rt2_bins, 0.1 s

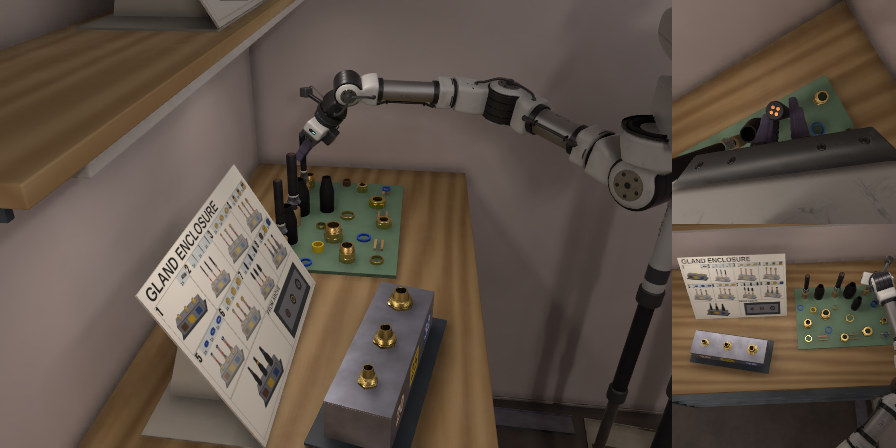R 989 -184 138, 56 -10 -82, -18 -98 0, 15. Base. Camera 563 1127 708, 22 -84 -49, -97 -24 -1

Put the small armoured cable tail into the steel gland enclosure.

0 128 128 138 128 128 128 255 128 128 128
